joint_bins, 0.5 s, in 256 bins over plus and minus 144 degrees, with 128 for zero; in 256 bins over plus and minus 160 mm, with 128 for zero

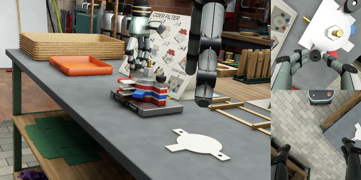R joints 43 -17 72 -13 -115 -84, 599 -108 230, 0 0 -100, 0 100 0, 126, tips 0 -75 146, 12 74 147, -12 74 147. L joints 5 49 87 49 -93 68, 436 517 115, 0 0 -100, -34 -94 0, 33, tips 0 26 145, 12 -24 147, -12 -24 147. Torso joints 813. Base. Camera 572 -516 317, -12 96 -27, 99 15 9

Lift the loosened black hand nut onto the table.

128 128 128 128 128 128 255 128 128 128 128 128 128 128 128 128 128 128 128 128 128 74 65 128 128 128 128 128 128 128 128 128 128 128 128 128
